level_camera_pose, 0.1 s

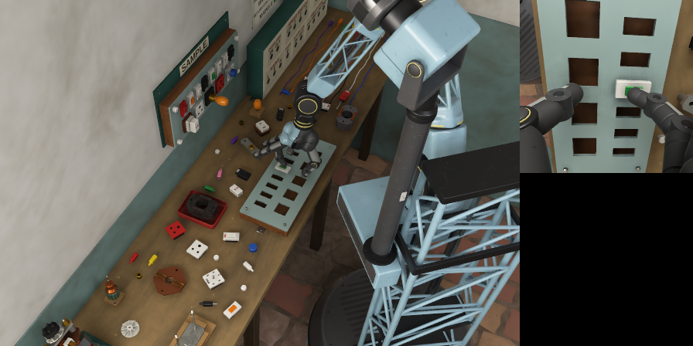R 120 1476 1252, -10 99 -9, -89 -5 46, 53, tips 0 -40 175, 30 122 159, 0 36 178, -30 122 159. Camera 2347, 1 77 64, 100 -1 0
R530869563490599491411495546053t500500500i500500500m500500500r500500500

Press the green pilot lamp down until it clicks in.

R530866562493599488412499547065t500499500i500504497m500512506r500504497
